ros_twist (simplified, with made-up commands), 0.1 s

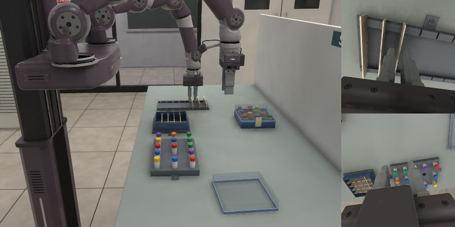R 525 -89 228, 0 0 -100, 0 -100 0, 36. L 446 378 41, -1 0 -100, -100 1 1, 16. Base. Camera 330 -1056 510, 0 94 -35, 100 -1 -1

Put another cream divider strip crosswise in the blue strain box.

right_twist: {linear: {x: 0.000, y: 0.000, z: 0.000}, angular: {x: 0.00, y: 0.00, z: 0.00}}
right_gripper: {position: 0.036}
left_twist: {linear: {x: 0.000, y: 0.000, z: 0.000}, angular: {x: 0.00, y: 0.00, z: 0.00}}
left_gripper: {position: 0.016}
cmd_vel: {linear: {x: 0.000, y: 0.000}, angular: {z: 0.00}}
